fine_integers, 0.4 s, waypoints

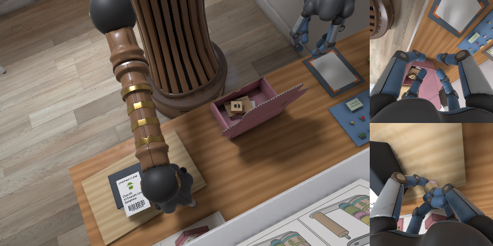R 764 -332 833, 0 0 -100, 87 50 0, 46, tips 0 -31 176, -15 0 151, 0 35 179, 25 0 113. L 553 255 978, 26 -13 -96, 25 97 -6, 46, tips 0 32 179, 33 0 179, 0 -33 178, -33 0 179. Base. Camera 837 -270 1601, -33 8 -94, 42 91 -7
76395,-33227,83290,-15660,-27177,-27,4637,0,-3095,17572,-1499,0,15113,31,3502,17879,2512,-1,11291,55345,25468,97757,3531,28334,-1385,4578,0,3248,17868,3298,23,17882,-40,-3290,17849,-3259,27,17865,0,0,0

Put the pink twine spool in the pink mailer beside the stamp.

76443,-33208,82675,-15685,-27221,-56,4682,0,-3103,17573,-1714,0,14913,44,3541,17856,2562,-1,11325,55313,25464,97772,3529,28331,-1402,4533,0,3306,17883,3355,-50,17957,-47,-3292,17850,-3301,18,17853,4,0,1
